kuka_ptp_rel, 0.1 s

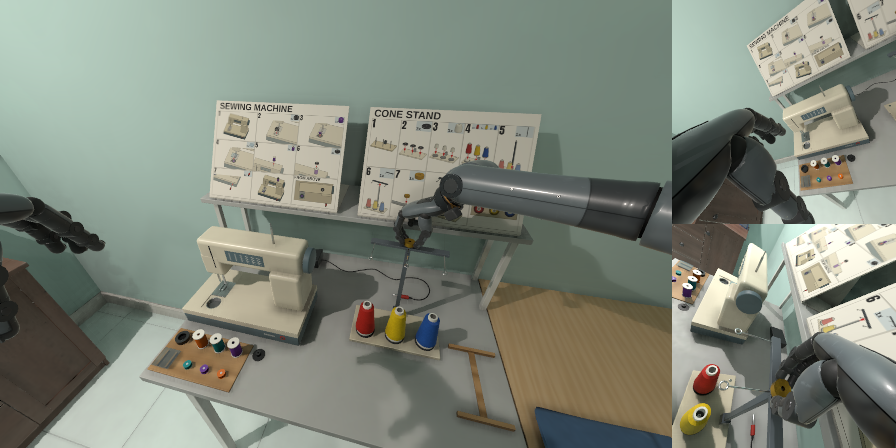R joints 90 74 -90 94 112 -44 -14, 658 -225 318, -1 -2 -100, 70 72 -2, 20, tips 16 30 123, 25 66 124, 6 66 123, -13 41 58. L joints -9 83 58 127 -87 99 -145, 359 299 519, 6 -4 -100, -100 -7 -5, 96, tips 17 13 122, 29 -106 123, 6 -107 125, -18 -107 121. Torso joints 734. Base. Head -3 34. Camera 138 -5 728, 83 -4 -56, -5 -100 0

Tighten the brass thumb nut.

R: PTP_REL {A1 1.78, A2 0.48, A3 -3.31, A4 3.09, A5 -9.89, A6 0.87, A7 15.79}
R: GRIP(4.6)
L: PTP_REL {A1 -0.03, A2 -0.07, A3 0.01, A4 -0.02, A5 -0.03, A6 0.01, A7 -0.07}
